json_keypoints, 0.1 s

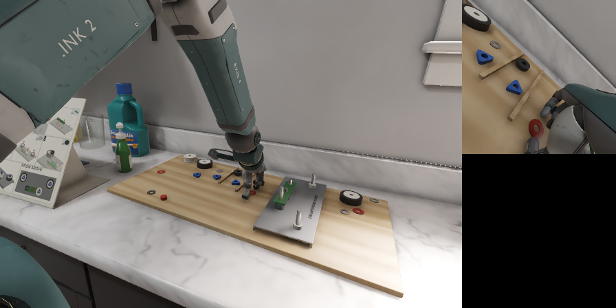R 664 93 8, 0 0 -100, 99 13 0, 23, tips 17 20 106, 17 73 107, 6 43 74. Base. Camera 103 -232 362, 76 55 -34, 60 -80 3
{"arm": {"points": [663.5, 92.4, 127.6, 642.6, 89.8, 7.5, 685.4, 95.3, 7.7], "thumb": [16.8, 20.2, 106.4], "index": [17.0, 73.4, 107.1], "middle": [6.4, 43.3, 74.3]}, "base": [0.0, 0.0, 0.000]}

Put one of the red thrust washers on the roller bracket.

{"arm": {"points": [663.6, 92.5, 125.6, 645.8, 90.2, 5.5, 681.8, 94.7, 5.6], "thumb": [16.8, 25.2, 106.5], "index": [17.0, 69.4, 108.1], "middle": [6.4, 43.3, 74.1]}}
